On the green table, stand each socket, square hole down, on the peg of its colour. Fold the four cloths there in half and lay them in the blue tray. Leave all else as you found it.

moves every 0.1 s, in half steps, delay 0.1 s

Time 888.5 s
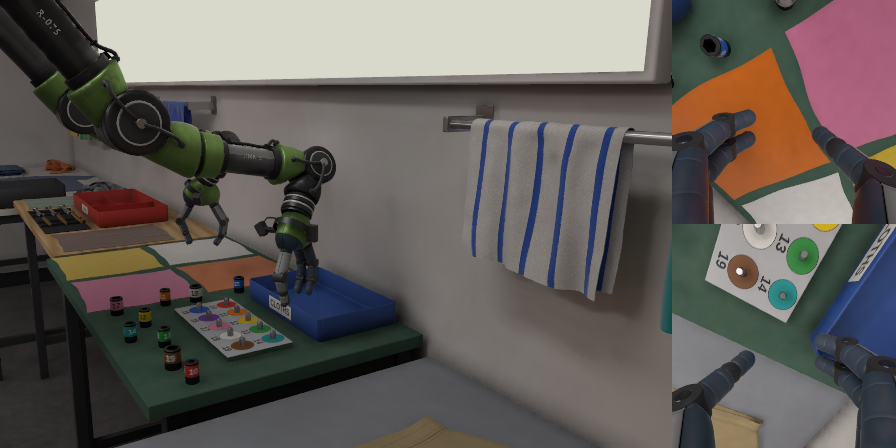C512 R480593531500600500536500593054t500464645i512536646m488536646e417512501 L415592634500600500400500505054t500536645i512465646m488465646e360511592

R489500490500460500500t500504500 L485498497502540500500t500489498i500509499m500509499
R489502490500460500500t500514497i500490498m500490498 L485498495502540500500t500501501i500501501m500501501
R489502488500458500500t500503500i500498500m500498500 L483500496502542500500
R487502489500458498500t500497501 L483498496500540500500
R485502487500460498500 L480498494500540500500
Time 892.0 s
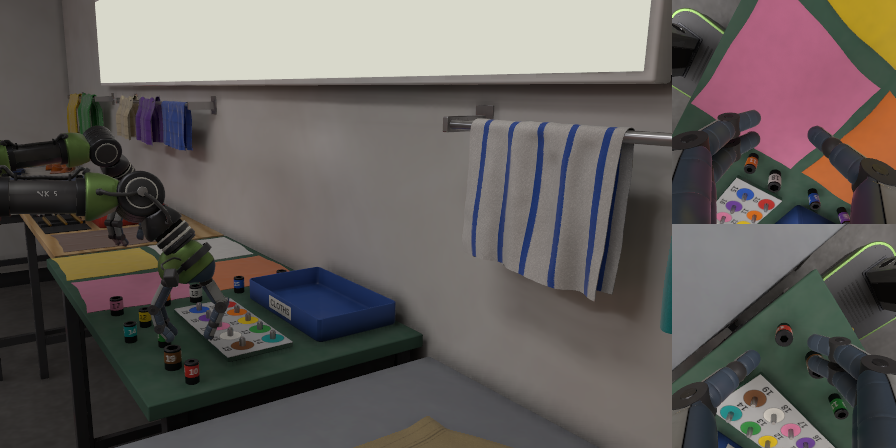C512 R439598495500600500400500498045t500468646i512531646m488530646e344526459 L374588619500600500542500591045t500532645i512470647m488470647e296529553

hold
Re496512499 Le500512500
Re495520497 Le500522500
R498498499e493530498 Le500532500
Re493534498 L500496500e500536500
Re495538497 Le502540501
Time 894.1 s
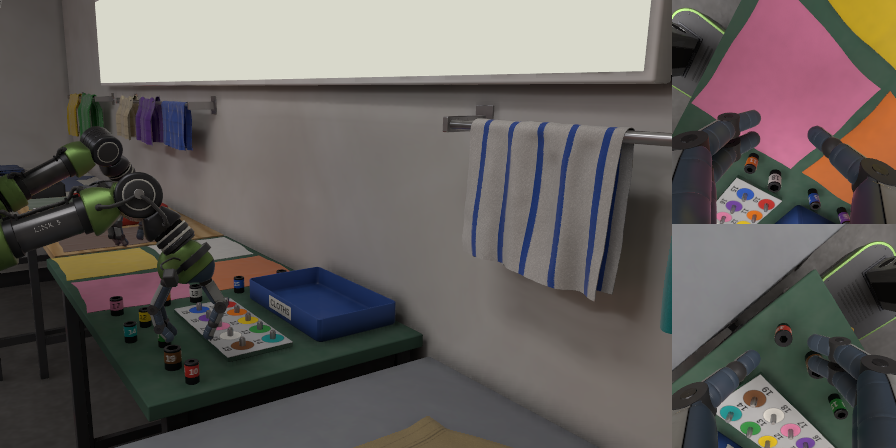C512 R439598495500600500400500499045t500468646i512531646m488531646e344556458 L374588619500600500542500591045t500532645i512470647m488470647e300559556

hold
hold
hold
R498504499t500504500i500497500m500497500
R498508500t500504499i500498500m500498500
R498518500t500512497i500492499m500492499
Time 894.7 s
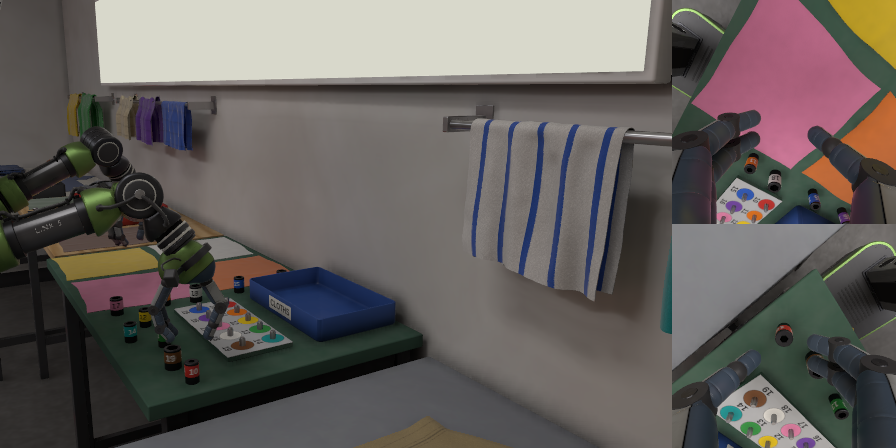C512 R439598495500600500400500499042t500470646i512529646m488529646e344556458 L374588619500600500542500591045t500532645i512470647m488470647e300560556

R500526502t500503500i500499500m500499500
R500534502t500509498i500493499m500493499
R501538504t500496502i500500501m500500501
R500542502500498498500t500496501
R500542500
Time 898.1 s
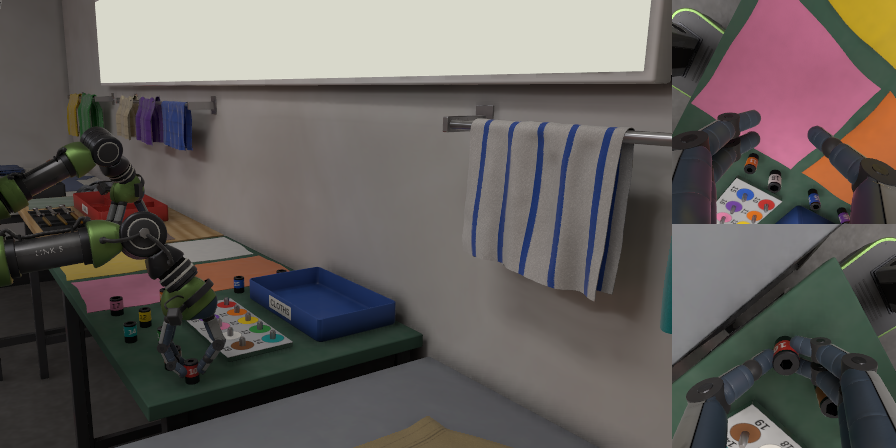C512 R439614495500600500400500498012t500485644i512514646m488514646e344556458 L374588619500600500542500591045t500532645i512470647m488470647e300560556

hold
Rt500512496
hold
hold
R498490500
R498478500
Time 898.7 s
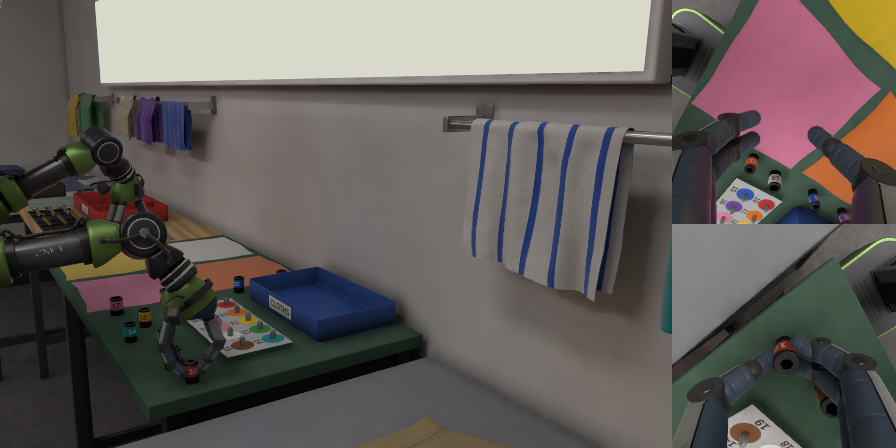C512 R439614495500600500400500498012t500485644i512514646m488514646e344556458 L374588619500600500542500591045t500532645i512470647m488470647e300560556

R498456500
R500438500
R499422513502500501500
R499420529
R499440556500498502500
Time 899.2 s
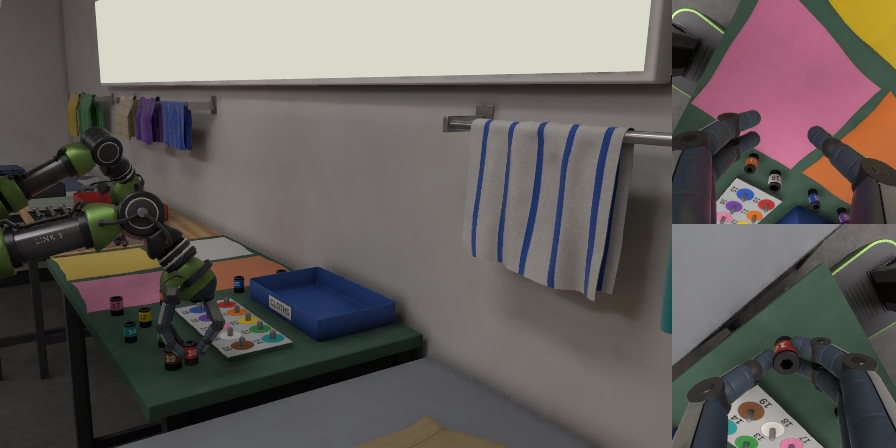C512 R439605496500600500400500498012t500485644i512514646m488514646e344556458 L374588619500600500542500591045t500532645i512470647m488470647e300560556

R498466579500496500500
R498486595500494500500
R497494599500492500500
R498498601500492500500
R498498601500492500500
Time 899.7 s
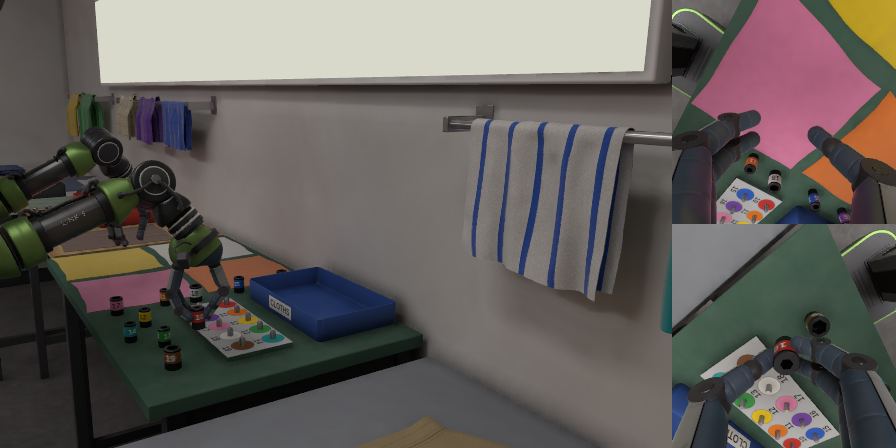C512 R439595511500600500400500495012t500485644i512514646m488514646e356559459 L374588619500600500542500591045t500532645i512470647m488470647e300560556

R495498600502494501500
R495498600502494501500
R497498599502494500500
R498496601500492500500
R497496599500492500500
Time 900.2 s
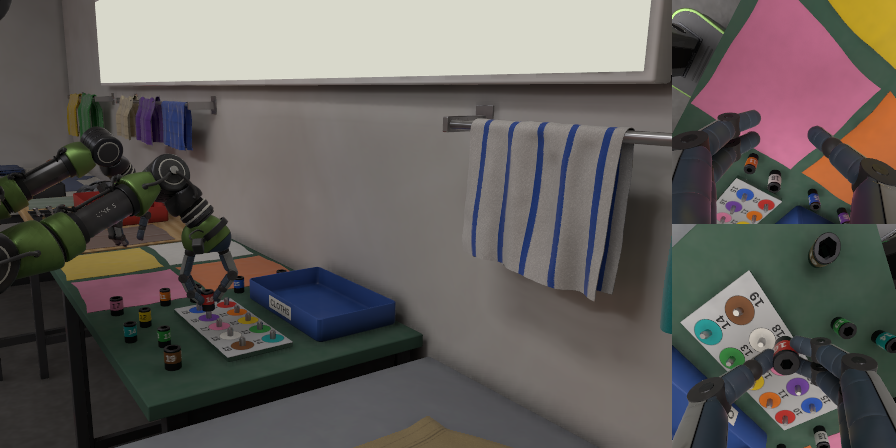C512 R439596536500600500401500489012t500485644i512514646m488514646e369561469 L374588619500600500542500591045t500532645i512470647m488470647e300560556

R497496599502492500500
R497498599502494501500
R497498599502494501500
R497498599500494500500
R497498599500492500500
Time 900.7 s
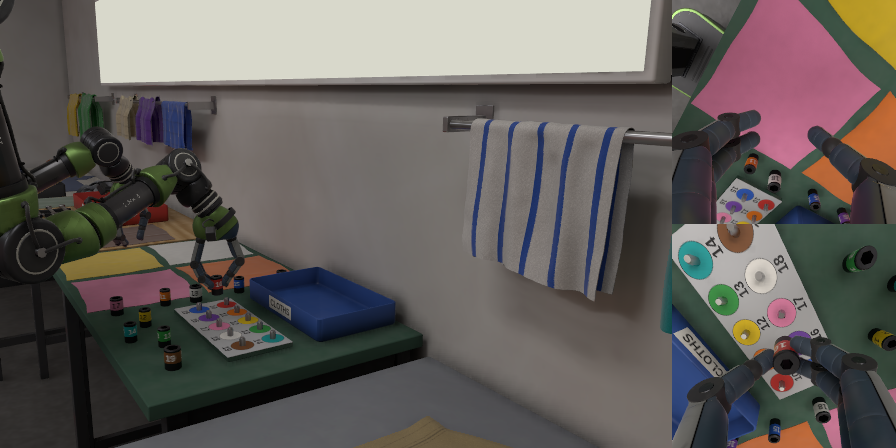C512 R438595560500600500401500484012t500485644i512514646m488514646e378559484 L374588619500600500542500591045t500532645i512470647m488470647e300560556

R497500599502492500500
R496506596502494500500
R497524573502496500500
R497542546502496500500
R498544519
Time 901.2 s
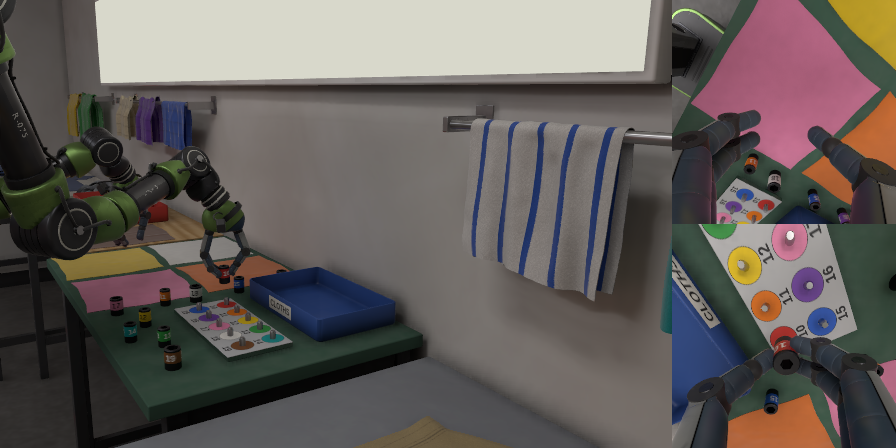C512 R438597580500600500402500479012t500485644i512514646m488514646e384555501 L374588619500600500542500591045t500532645i512470647m488470647e300560556

R499532504
R500516498
hold
hold
hold
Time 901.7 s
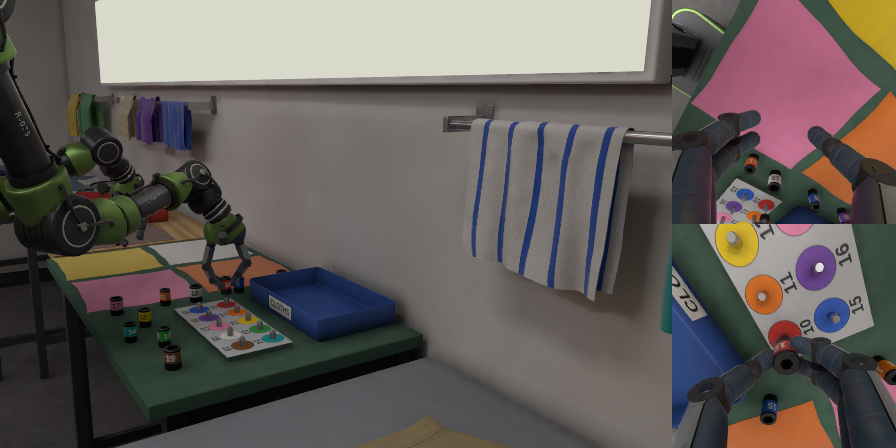C512 R438604584500600500403500478012t500485644i512514646m488514646e385554502 L374588619500600500542500591045t500532645i512470647m488470647e299560556

R500498498
R500502498
R500506498
R500508498
R500508498
R500508498
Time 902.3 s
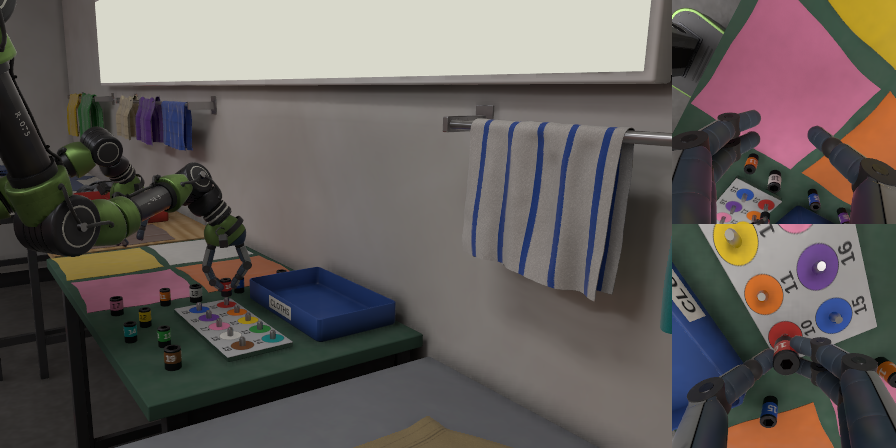C512 R438606584500600500403500478012t500485644i512514646m488514646e385554502 L374588619500600500542500591045t500532645i512470647m488470647e300560556

R500508498
R500510498
R500510498
R498508499
R498508499
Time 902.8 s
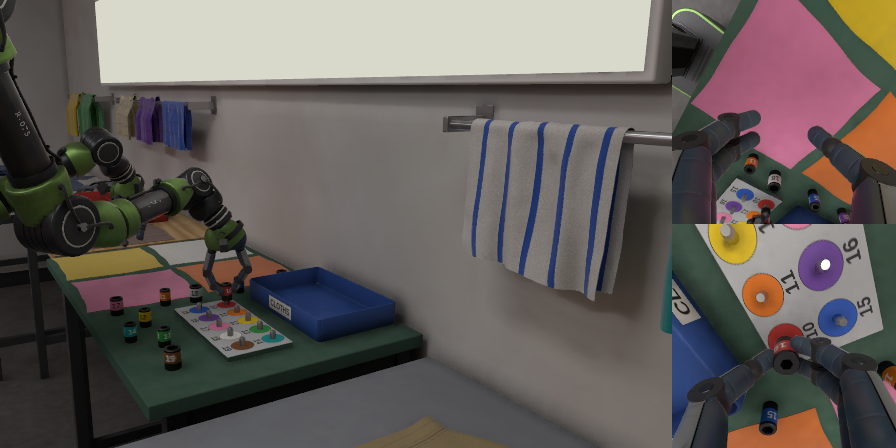C512 R438608584500600500403500478012t500485644i512514646m488514646e385554502 L374588619500600500542500591045t500532645i512470647m488470647e300560556

R498510499
R500510498
R500508498
R500506498
R500504498
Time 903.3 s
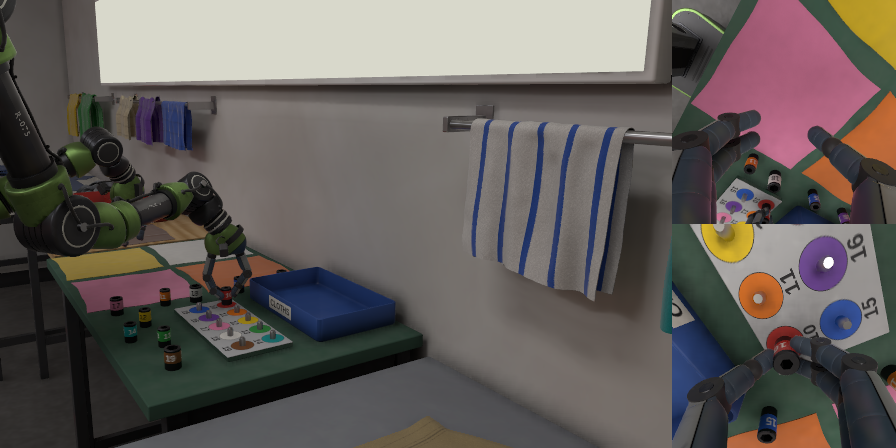C512 R438611584500600500403500478012t500485644i512514646m488514646e385554502 L374588619500600500542500591045t500532645i512470647m488470647e300560556

hold
hold
Rt500509497i500491497m500492498
Rt500503499i500497499m500497499
Rt500499500i500501500m500501500
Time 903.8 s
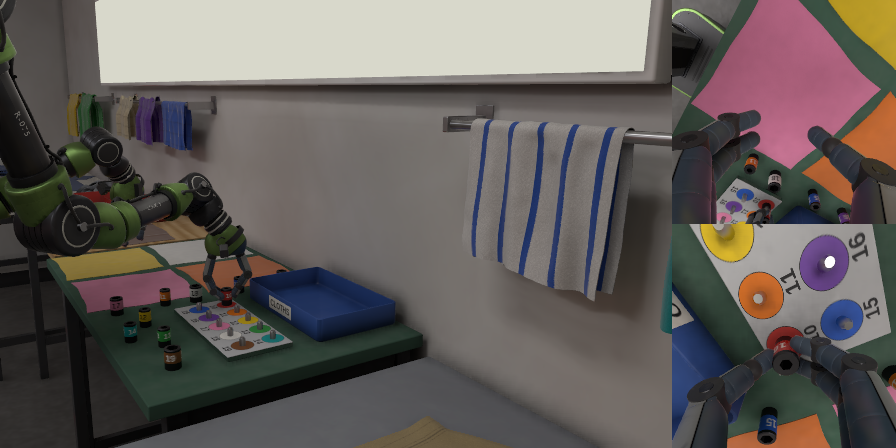C512 R438611584500600500403500478012t500485645i512514646m488514646e385554502 L374588619500600500542500591045t500532645i512470647m488470647e300560556

Rt500498500i500502500m500502500
Rt500497500i500503500m500503500
Rt500496500i500504500m500504500
Rt500491500i500511500m500511500
Rm500511500
Ri500506500m500507500
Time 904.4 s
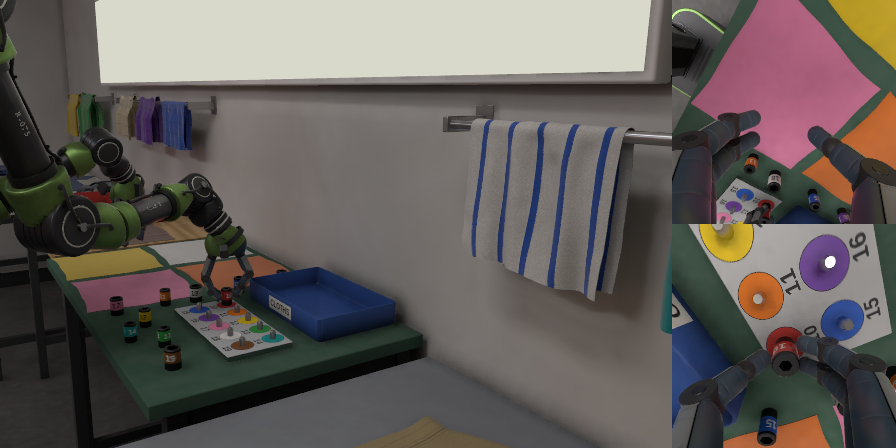C512 R438611584500600500403500478024t500479645i512520646m488520646e385554502 L374588619500600500542500591045t500532645i512470647m488470647e300560556

Rt500497500
hold
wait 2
R500490498t500498500i500502500m500501500
R497478497
R497454497
